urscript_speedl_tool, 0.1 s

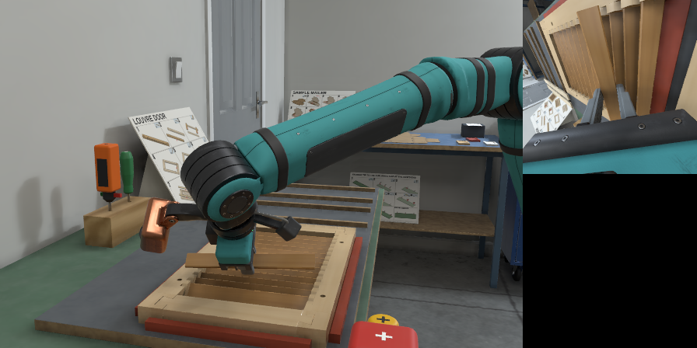R -22 303 787, 14 73 67, -8 68 -73, 25. Camera 387, 0 20 98, 100 0 0

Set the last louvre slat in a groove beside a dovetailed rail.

speedl(in_tool([0.005, 0.052, 0.002, 0.04, 0.05, 0.11]), a=5)
rq_move(255)
